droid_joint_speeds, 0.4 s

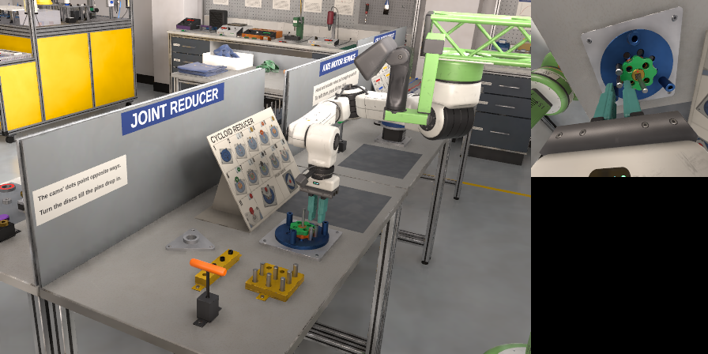R joints 48 83 -100 129 -102 86 4, 622 80 930, 1 0 -100, 98 -20 1, 17. Torso joints 432. Base. Camera 364 1418 1570, 27 -89 -36, -95 -31 4

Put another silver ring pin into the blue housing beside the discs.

[-0.55, 0.07, 0.23, -0.14, 0.20, 0.12, 0.34, 0.76, 0.000, 0.000, 0.000, 0.000]
